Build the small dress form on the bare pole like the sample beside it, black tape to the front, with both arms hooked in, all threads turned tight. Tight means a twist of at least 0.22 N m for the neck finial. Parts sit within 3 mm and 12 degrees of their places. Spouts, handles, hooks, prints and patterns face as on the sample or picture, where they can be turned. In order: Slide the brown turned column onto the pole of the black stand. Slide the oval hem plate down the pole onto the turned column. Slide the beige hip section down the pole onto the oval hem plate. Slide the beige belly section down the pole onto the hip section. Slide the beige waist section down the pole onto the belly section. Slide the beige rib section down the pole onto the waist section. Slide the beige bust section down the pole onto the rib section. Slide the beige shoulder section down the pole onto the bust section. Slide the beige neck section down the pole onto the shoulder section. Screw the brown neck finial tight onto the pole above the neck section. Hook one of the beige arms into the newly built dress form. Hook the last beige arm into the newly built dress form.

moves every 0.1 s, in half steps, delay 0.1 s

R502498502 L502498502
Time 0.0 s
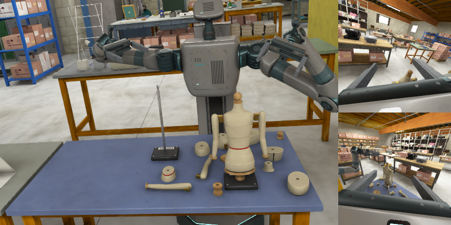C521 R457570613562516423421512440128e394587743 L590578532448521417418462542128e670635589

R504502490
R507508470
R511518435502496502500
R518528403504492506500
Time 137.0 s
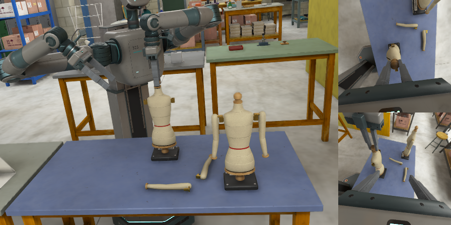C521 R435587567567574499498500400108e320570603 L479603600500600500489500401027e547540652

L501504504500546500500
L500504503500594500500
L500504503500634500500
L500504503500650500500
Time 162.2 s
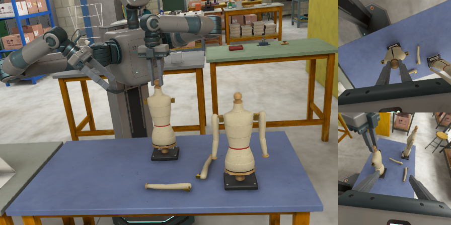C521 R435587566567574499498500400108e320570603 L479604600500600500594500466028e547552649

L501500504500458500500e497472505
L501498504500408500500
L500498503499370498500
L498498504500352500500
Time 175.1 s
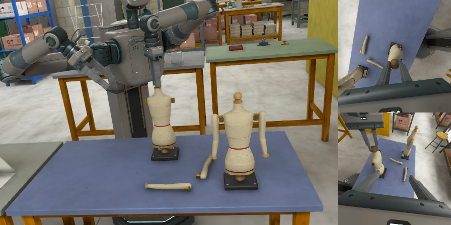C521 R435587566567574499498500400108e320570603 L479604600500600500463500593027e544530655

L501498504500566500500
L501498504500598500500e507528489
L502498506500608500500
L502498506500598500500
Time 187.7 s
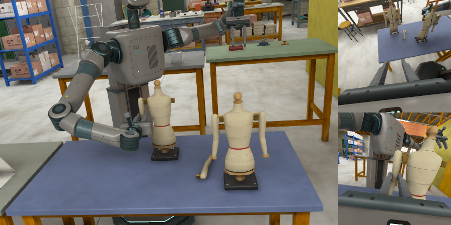C521 R458639605512500599599500488035e376620575 L589587694488574434401500517049e581575813

hold
R497498497
R495498478
R497500453
R511504426
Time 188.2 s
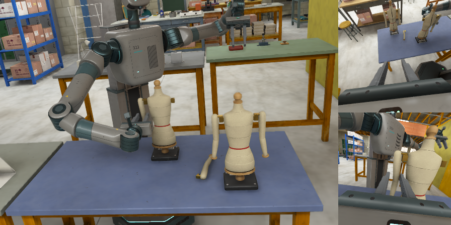C521 R458639604512500599599500488036e376620575 L589587694488574434401500517049e581575813

R529512410493500501500
R558524407474502503500e595484470
R583536415453504506500e598464465
R600544426434504508500
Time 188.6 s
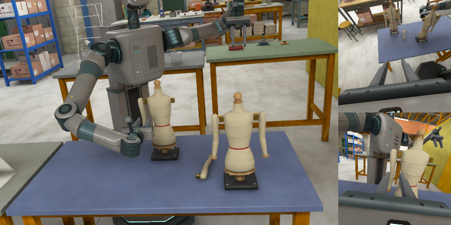C521 R462641591513503599599500487036e385620573 L589587694489574434401500517049e581575813

R609548437424506512508
R610550444419506513500
R612550447417508513500
R612548450417508513500
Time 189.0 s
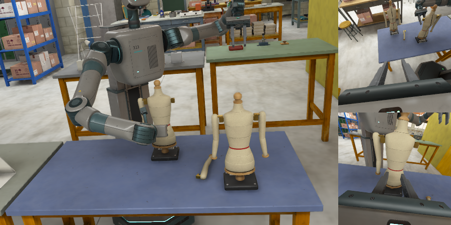C521 R478649581514539591599501485044e399613567 L589587694489574434401500517049e580575813

R613546452417508513500
R612544450418508514500
R612544450418508514500
R609544450421506514500
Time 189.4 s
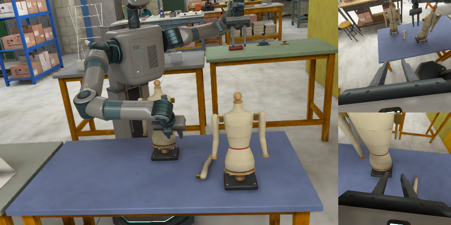C521 R496657573512576564598501481044e410605565 L589587694489574434401500517049e580575813

R605544451421506514500
R595544454428506514500
R583544459435506513500
R568544466447506511500
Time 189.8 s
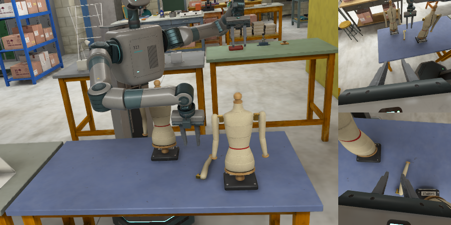C521 R513664565505596527597501478044e426599565 L589587694488574434401500517049e580575813

R553546473460504508500
R533542483473502505500
R515538490
hold
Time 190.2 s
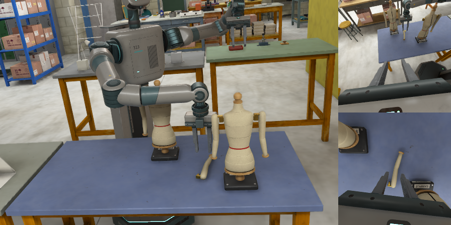C521 R523671561500600503597500475044e438598568 L589587694488574434401500517049e580575813

R499512498
hold
hold
hold
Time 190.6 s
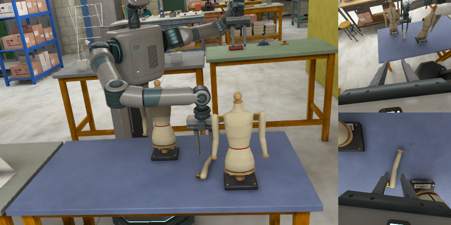C521 R524675560500600500597500475044e439600568 L589587694488574434401500517049e580575813

R498514501
R498532501
R496552501
R497562500
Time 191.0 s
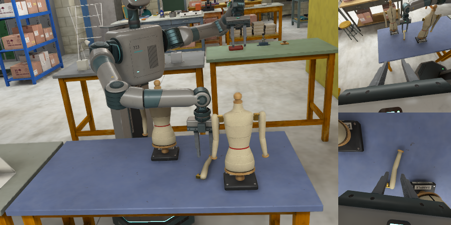C521 R524677560500600500597500475044e439601569 L589587694488574434401500517049e580575813

R497566500
R498564501
R498554501
R497542503
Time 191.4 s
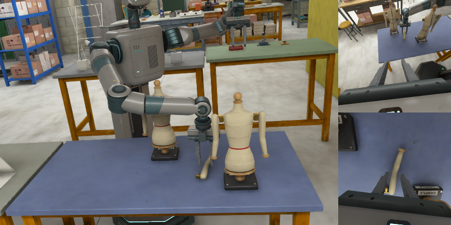C521 R524688560500600500597500475044e440606570 L589587694488574434401500517049e580575813

R497524500
hold
hold
R498498501500500500460
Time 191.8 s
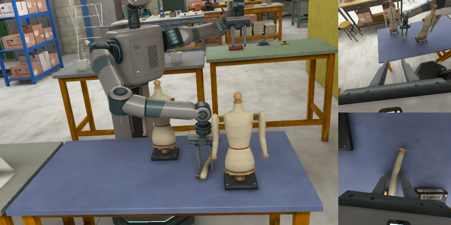C521 R524692560500600500597500475044e440608571 L589587694488574434401500517049e580575813

R498498501500500500460
R498498501500500500477
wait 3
R497476500
R498450501
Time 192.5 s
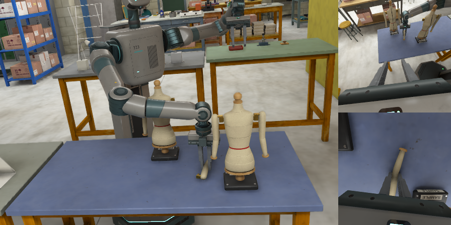C521 R524692560500600500597500475021e441608572 L589587694488574434401500517049e580575813

R508412504
R522384508
R547366513
R569360520
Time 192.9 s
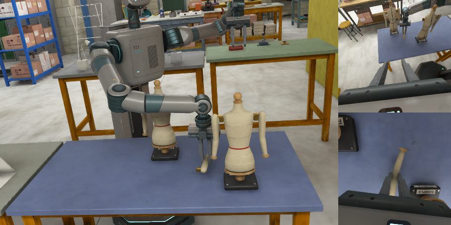C521 R525682560500600500597500475021e440603570 L589587694488574434401500517049e580575813

R593364526
R607374531496500501500
R603396523478494505500
R588416515458488509500
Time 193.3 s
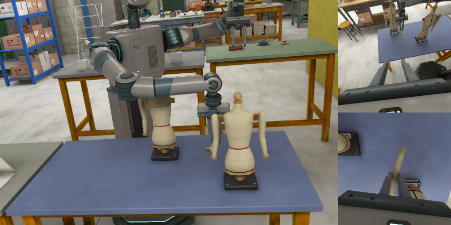C521 R538661564500600500597500475021e453592572 L589587694488574434401500517049e580575813

R571434503438484513500
R558444498427482512500
R553450495422480510500
R552450493421480509500
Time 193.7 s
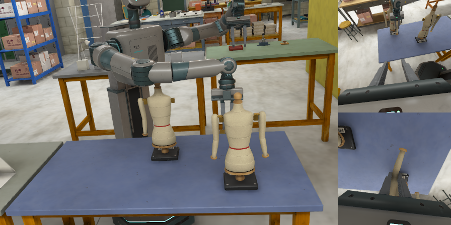C521 R551649565495596473598501482021e469582581 L589587694488574434401500517049e580575813

R552448493420478507500
R551446496419480506500
R554444499420478504500
R555442501420480502500
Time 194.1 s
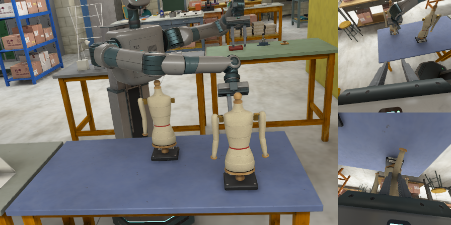C521 R559642564495576435600500493021e480576590 L589587694488574434401500517049e581575813

R555442503421480499500
R554442505422480498500
R550444507428480495500
R546448508435482494500
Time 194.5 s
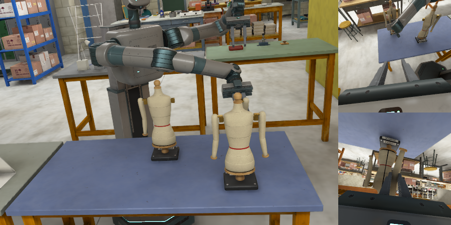C521 R568634564504541409600500504021e490575600 L589587694488574434401500517049e581575813

R539454509445484494500
R535460510454488495500
R529466510468492496500
R525472508479494497500
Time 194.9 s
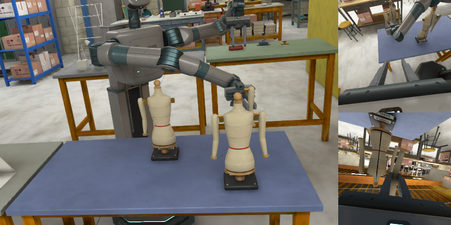C521 R576626565513510401599500513021e496578608 L589587694488574434401500517049e581575813

R516482507
hold
hold
R497496500
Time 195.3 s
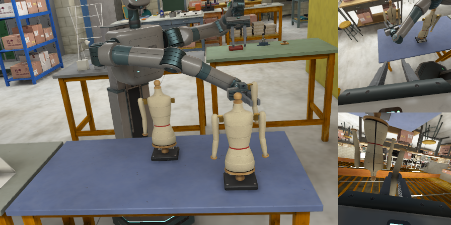C521 R579623566515500401599500515021e498579612 L589587694488574434401500517049e581575813

hold
hold
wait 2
B493502495
B482506487
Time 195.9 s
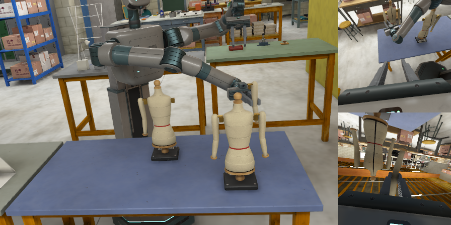C521 R579623566515500401599500515021e498579612 L589587694488574434401500517049e581575813

B469512478
B458516471
B448519465
B442522461
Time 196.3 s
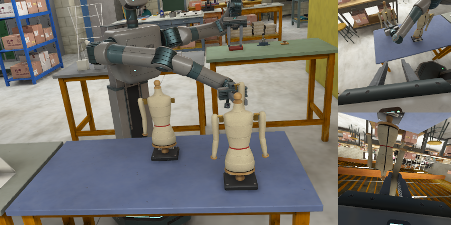C521 R564623571508500400600500508021e488579621 L582587699484574435403500524049e582575817

B440523459
B442523459
B446521462
B452518466
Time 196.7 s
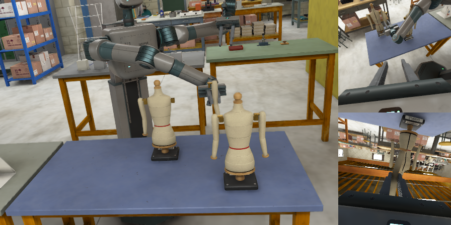C521 R537623584497500400600500497021e469579641 L571587708476574437407500536049e585575825

R498500499 B461514472
B472510480
B485506489
hold
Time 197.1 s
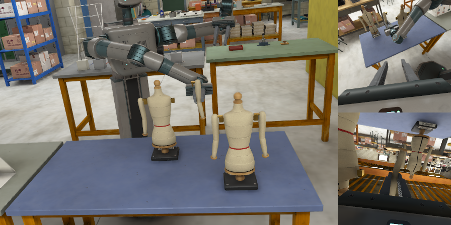C521 R522623593489500401599500489021e457579657 L565587714472574439409500542049e588575829

hold
hold
hold
hold
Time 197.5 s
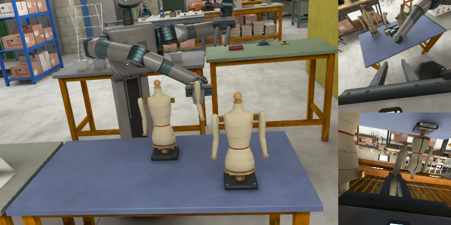C521 R522624591489501401599500489021e456579658 L566587712471574439410500543049e589575830

hold
hold
hold
hold
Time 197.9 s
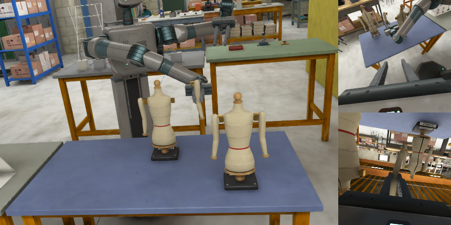C521 R522623592489500401599500489021e456579658 L565587714471574439409500542049e588575830

hold
hold
R479510505
R458524508
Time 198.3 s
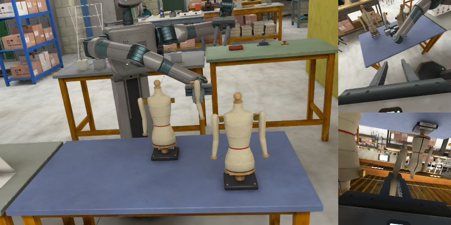C521 R522623592489500401599500489021e456579658 L565587713471574439409500543049e588575830

R429536512
R409540512
R402536512
R409528512
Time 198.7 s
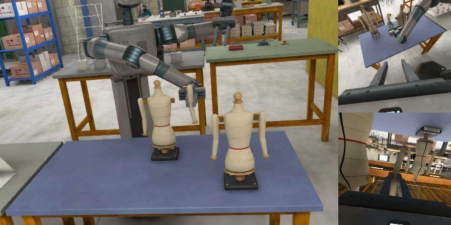C521 R512629594489501401599500489021e451579654 L565587713471574439410500543049e588575830

R427518510e472488478
R447512507e490486490
R468506504 Le501500498
hold
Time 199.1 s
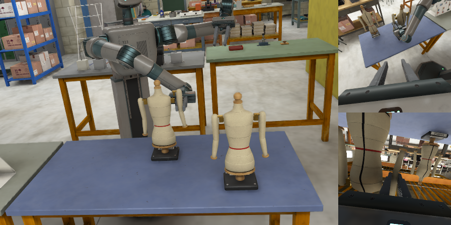C521 R501632595489500401599500489021e444577649 L565587713471574439410500543049e588575830

hold
hold
R496498502
hold
hold
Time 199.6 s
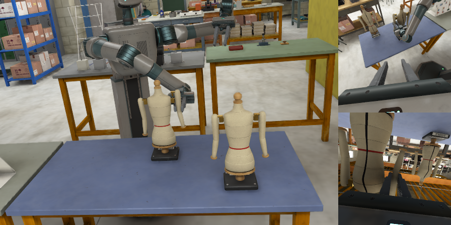C521 R500633595489500401599500489021e444576649 L565587713471574439409500543049e588575830

R496500499498502499500
R495506497498506499500
R495510497
R496512499
R496512499
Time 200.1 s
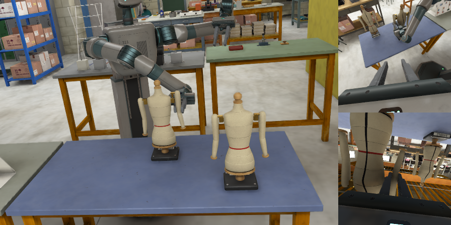C521 R500634595486500401599500486021e445578649 L565587713471574439409500543049e588575830

R496512499
R497514501
R496514502
R496516502
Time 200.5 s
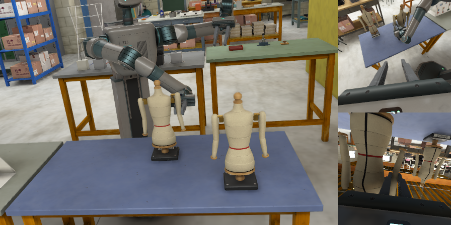C521 R500636595486500401599500486021e446580649 L565587713471574439409500543049e588575830

R496514502
R496512502
R496510502
hold
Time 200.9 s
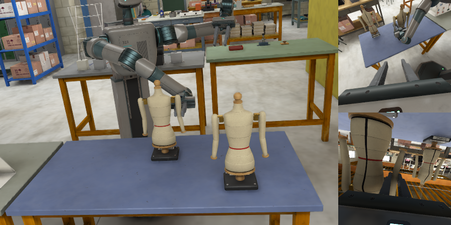C521 R500639595486500401599500486021e446582650 L565587713471574439409500543049e588575830

hold
R496500502
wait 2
R496500502500500500515
hold
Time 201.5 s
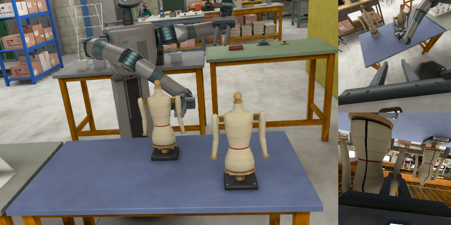C521 R500639595486500401599500486021e446582650 L565587713471574439409500543049e588575830

hold
hold
R498496506
R501496523
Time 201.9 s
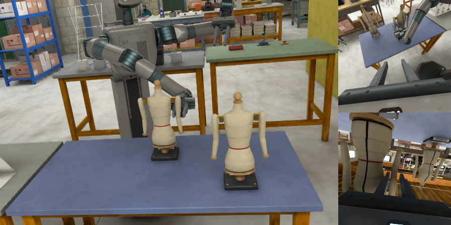C521 R499640595486500401599501486036e446582650 L565587713471574439410500543049e588575830

R504494544
R507482568
R508464583e533472523
R506434582e542428531 Le501500498
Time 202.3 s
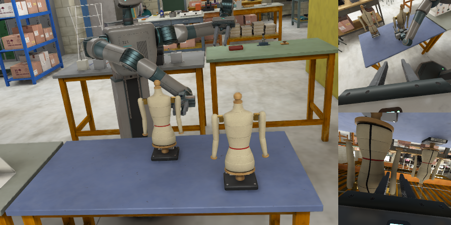C521 R500639602487500401599500487036e447582651 L565587713471574439410500543049e588575830

R505408569e544396538
R503390548e532380534
R498388530e516388526
R497396518
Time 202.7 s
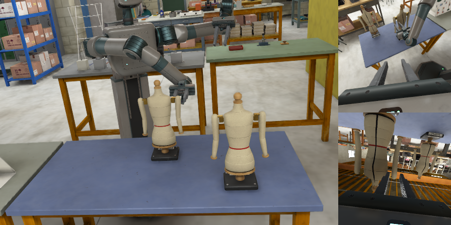C521 R502625612487500401599501487036e453568656 L565587714471574439410500543049e588575830

R497412508
R496432502
R497452501
R497470501
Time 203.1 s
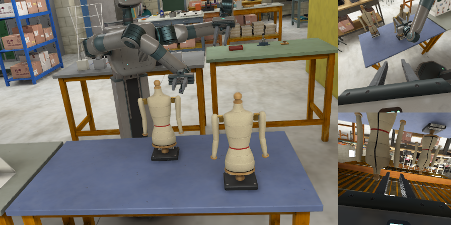C521 R502612613487500401599500487036e453555657 L565587713471574439410500543049e588575830

hold
hold
hold
hold
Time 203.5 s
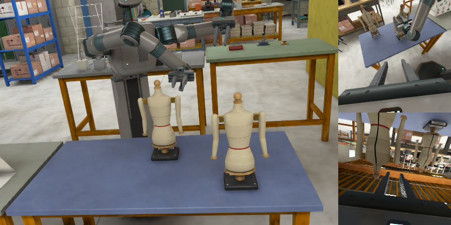C521 R502610613486500401599501486036e452552658 L565587713471574439409500543049e588575830

hold
hold
hold
hold
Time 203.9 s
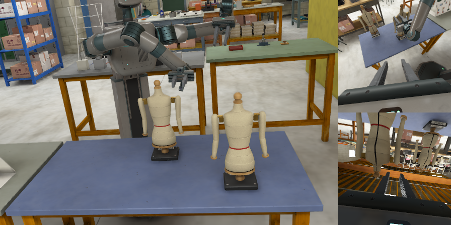C521 R502610613486500401599501486036e452552658 L565587713471574439409500543049e588575830

hold
hold
hold
hold
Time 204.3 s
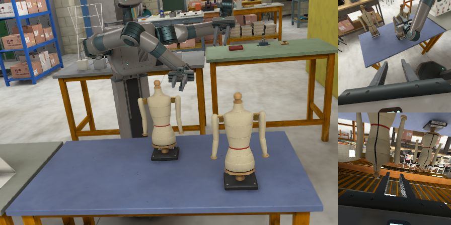C521 R502610613486500401599501486036e452552658 L565587713471574439409500543049e588575830

done
